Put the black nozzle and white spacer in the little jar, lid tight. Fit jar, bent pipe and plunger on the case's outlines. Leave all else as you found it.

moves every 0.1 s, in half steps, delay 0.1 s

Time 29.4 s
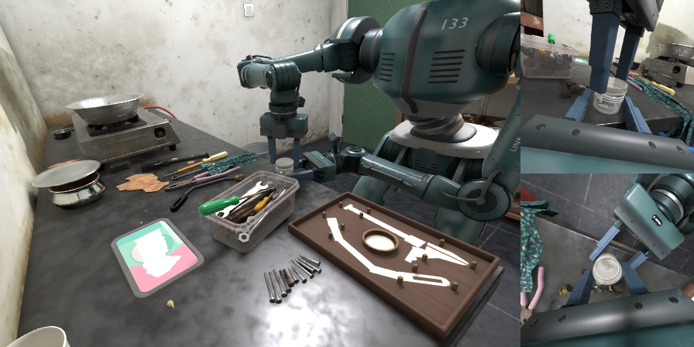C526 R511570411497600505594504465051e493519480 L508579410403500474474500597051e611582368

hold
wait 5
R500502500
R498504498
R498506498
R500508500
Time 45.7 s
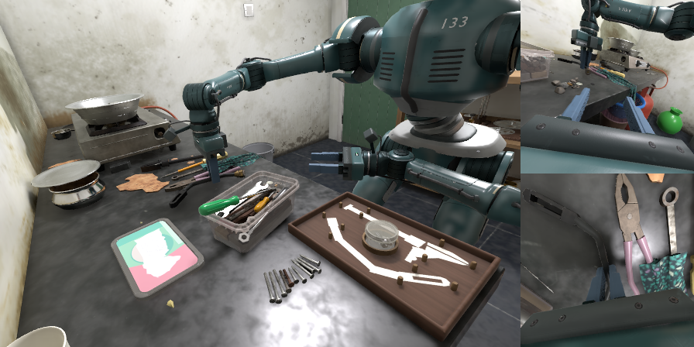C526 R464575407500600500454500589009e492520476 L528574415403500525525500597062e623574339

R553426443500466500500
R562424434500456500500
R566426431500450500500
R570438429500448498500
R571450427500448498500
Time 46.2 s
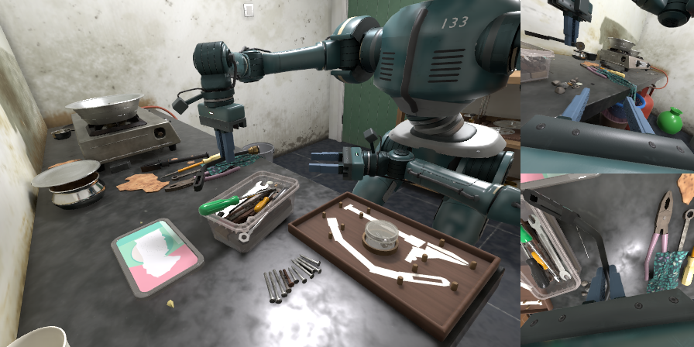C526 R479555392499600500427500569009e492513464 L528574415403500525525500597062e623574339

R575468424500450500500
R579484420500450500500
R582494415500450500500
R584500413500448500500
R582506415498448500500
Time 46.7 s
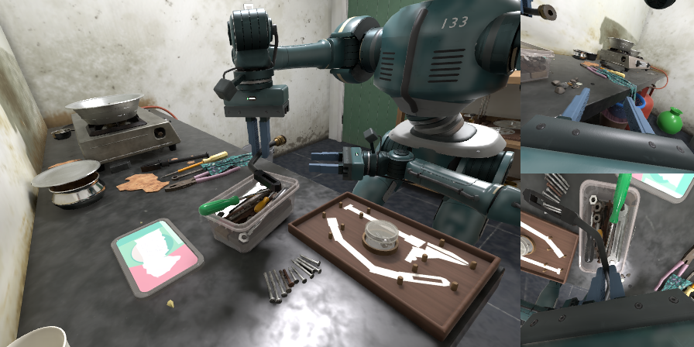C526 R499548370500600500404500527009e497508443 L528574415403500525525500597062e623574339

R579512420498448500500
R571528427500450500500
R564546433500452500500
R557564440498458498500
R552570447498464498500
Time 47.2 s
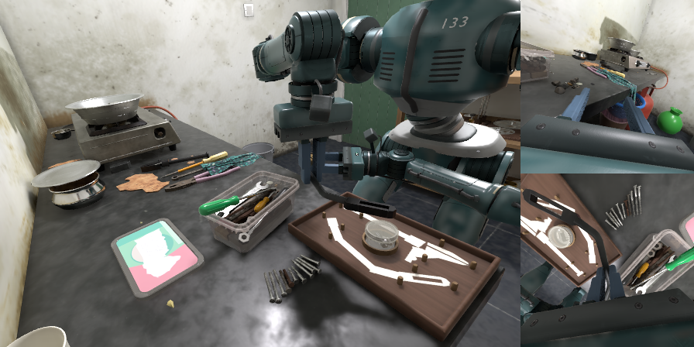C526 R520554349500600500402500479009e509510422 L528574415403500525525500597062e623574339

R543562456498476500500
R534548467500486500500
R520530479500494500500
R509514489
hold
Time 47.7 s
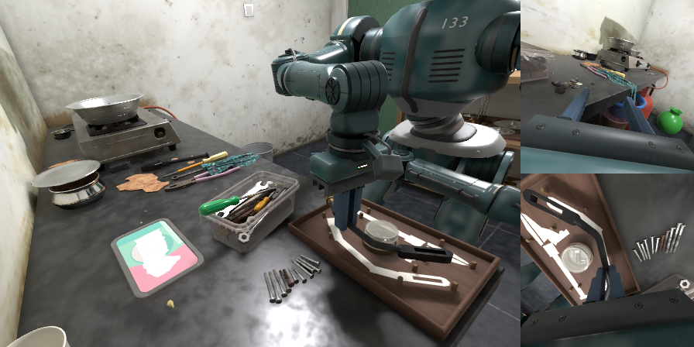C526 R530569339500600500409500460009e519516412 L528574415403500525525500597062e623574339

R502500500
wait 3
R500500500
R500502500
R500506500500498500500
R502508500
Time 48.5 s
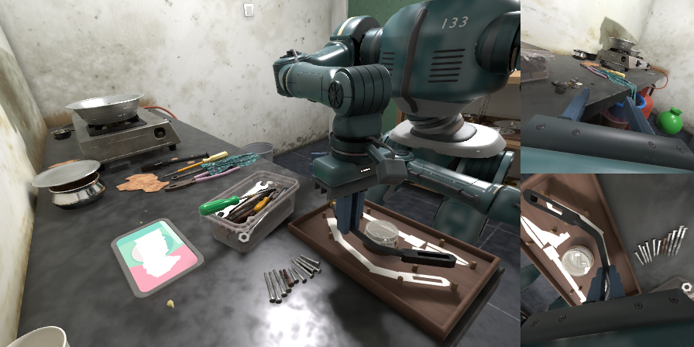C526 R531570338500600500408500460009e519517412 L528574415403500525525500597062e623574339

R502510500498498500500
R502510500
R500512500
R500510498
R500510498
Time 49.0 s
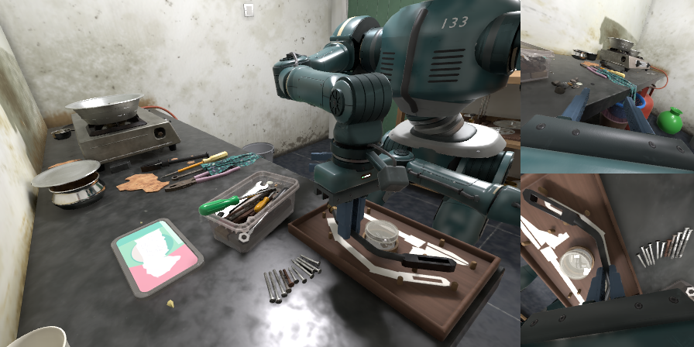C526 R531573338500600499409500459009e519518412 L528574415403500525525500597062e623574339

R500510500
R500512500
R500510500
R502510500
R502510500
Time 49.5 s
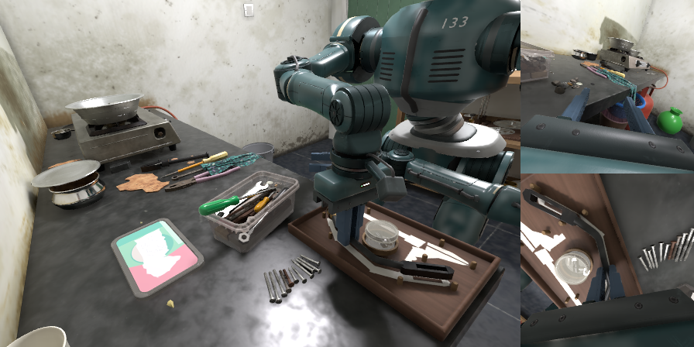C526 R531576338500600499409499459009e519520412 L528574415403500525525500597062e623574339

R500510500
R500508500
R500506500
hold
R500500500500498500500
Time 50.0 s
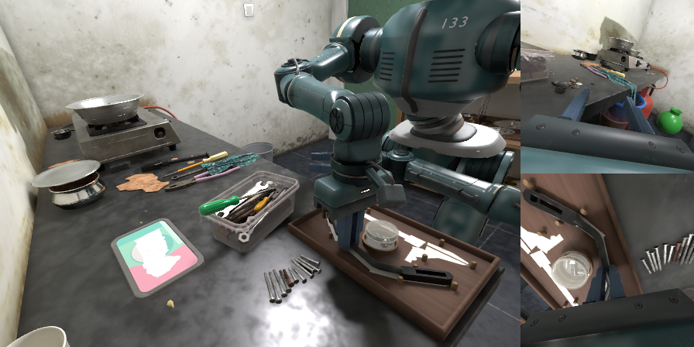C526 R531578338500600499409500459009e520521412 L528574415403500525525500597062e623574339

hold
hold
R500500500500500500510
R500500500500500500506
hold
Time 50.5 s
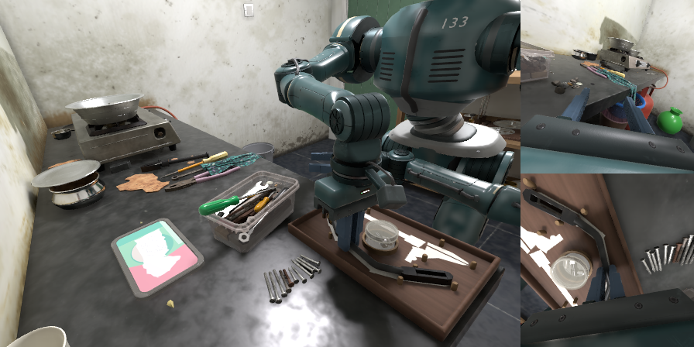C526 R531578338500600499409499458012e520521412 L528574415403500525525500597062e623574339

hold
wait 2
R500496500
R500484502
R497468504
R486450514500502500500
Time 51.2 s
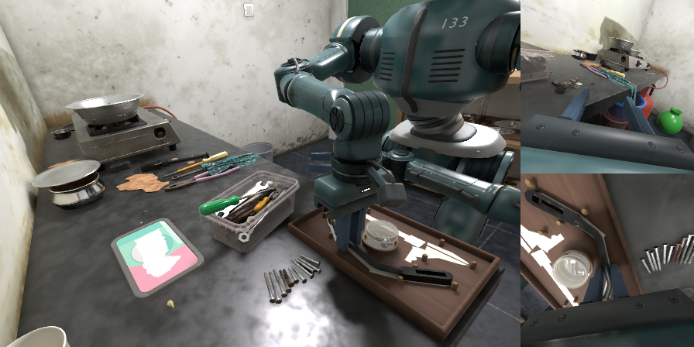C526 R531577338500600499409499458015e519520412 L528574415403500525525500597062e623574339

R471436530500508498500
R456426548500518498500
R441428564502528500511
R429440577502540500500
R420458587500546500500
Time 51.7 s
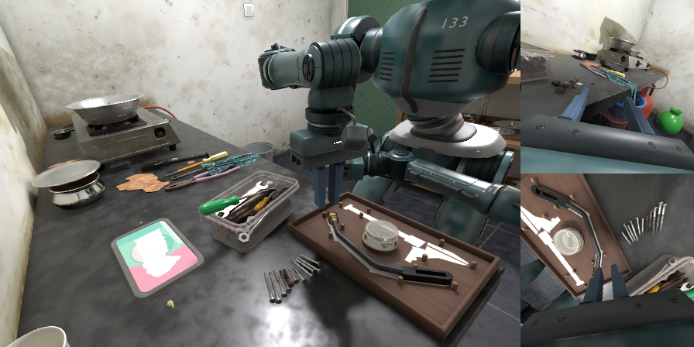C526 R522560348500600499405500469019e509512422 L528574415403500525525500597062e623574339

R415478593500548498500
R412490598502550498500
R412498598502550500500
R412500598502548500500
R413504596502546500500
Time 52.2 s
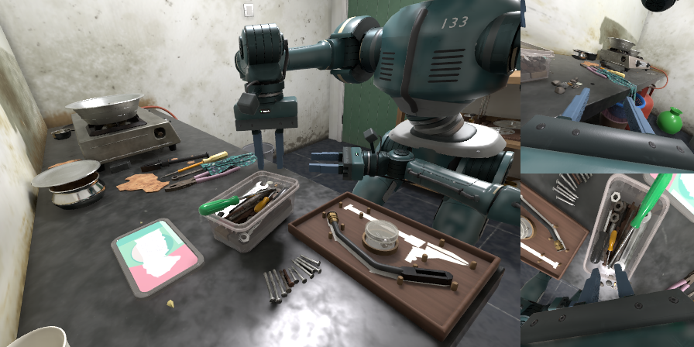C526 R499553373500600499401500515026e495511447 L528574415403500525525500597062e623574339

R417508591502544500500
R420512587500544500500
R420516587500544500500
R418518589502544500500
R418518589502544500500
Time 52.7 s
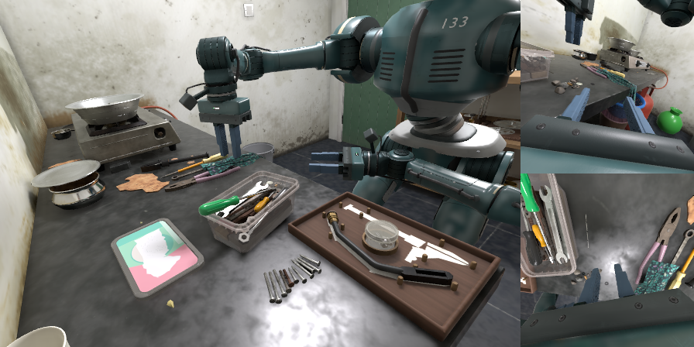C526 R476556398500600499416501554026e492512471 L528574415403500525525500597062e623574339

R418518589500544502500
R418518589500544502500
R418518589500544500500
R419518591500544500500
R419518591502540502500
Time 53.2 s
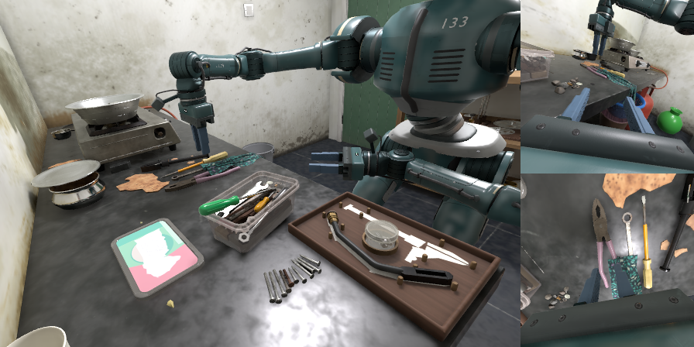C526 R454561422501600499446501584026e493514486 L528574415403500525525500597062e623574339

R420518587502532502500
R424516582500522500500
R431514575500512502500
R449510557500504502500
R466506536
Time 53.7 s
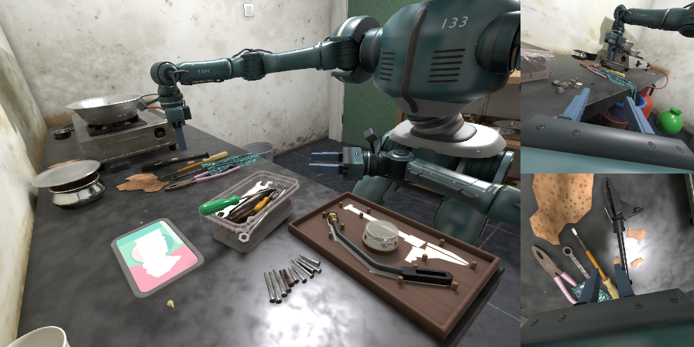C526 R433565446501600499470501595026e494515489 L528574415403500525525500597062e623574339

R484502514
R496500502
hold
hold
hold
